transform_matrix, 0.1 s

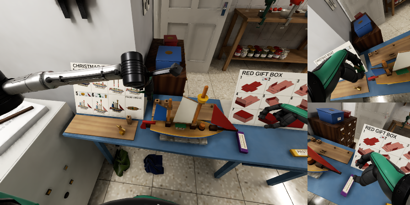R 496 -370 182, 2 43 -90, 99 10 7, 30, tips 15 24 124, 24 69 125, 7 69 125, -10 41 66, -22 40 59. L 449 113 283, 7 -9 -99, -97 -25 -5, 17, tips 16 -28 125, 23 -60 125, 6 -59 126, -10 -43 56, -22 -42 51. Base. Head 12 45. Camera 93 17 632, 67 15 -73, 21 -98 -1
right matrix: -0.116 0.993 0.018 0.496 0.900 0.098 0.426 -0.370 0.421 0.065 -0.905 0.182; gripper: 0.030; thumb: 0.015 0.024 0.124; index: 0.024 0.069 0.125; middle: 0.007 0.069 0.125; ring: -0.010 0.041 0.066; little: -0.022 0.040 0.059
left matrix: 0.248 -0.966 0.075 0.449 -0.964 -0.254 -0.085 0.113 0.102 -0.051 -0.994 0.283; gripper: 0.017; thumb: 0.016 -0.028 0.125; index: 0.023 -0.060 0.125; middle: 0.006 -0.059 0.126; ring: -0.010 -0.043 0.056; little: -0.022 -0.042 0.051
base: 0.000 0.000 0.000
head: 0.213 0.787

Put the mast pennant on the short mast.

right matrix: -0.116 0.993 0.018 0.496 0.899 0.098 0.426 -0.370 0.422 0.065 -0.904 0.182; little: -0.021 0.040 0.058
left matrix: 0.154 -0.986 0.066 0.455 -0.983 -0.160 -0.092 0.067 0.102 -0.051 -0.994 0.302; gripper: 0.002; thumb: 0.017 -0.044 0.120; index: 0.023 -0.052 0.123; middle: 0.006 -0.052 0.122; little: -0.021 -0.042 0.051
